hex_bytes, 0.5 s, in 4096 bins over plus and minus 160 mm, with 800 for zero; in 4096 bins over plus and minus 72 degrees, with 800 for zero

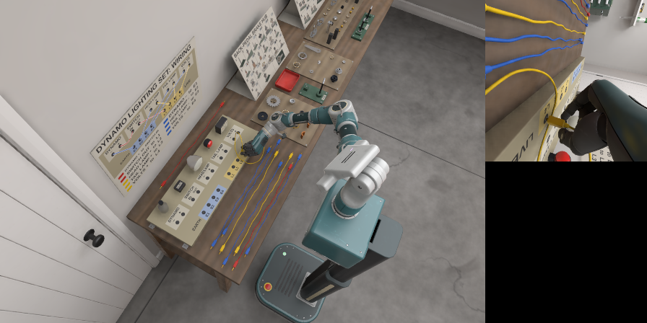R 36 1448 814, -83 56 8, -10 1 -100, 4, tips 10 35 123, 15 62 126, 7 45 63, -10 43 56, -22 41 51. Base. Camera 1482, 2 89 46, 100 -2 0

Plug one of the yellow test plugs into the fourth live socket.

79F81F7D6800800800EAC8297E78088077F17FB7FB7F78688027ED8517FD7E1851800800800
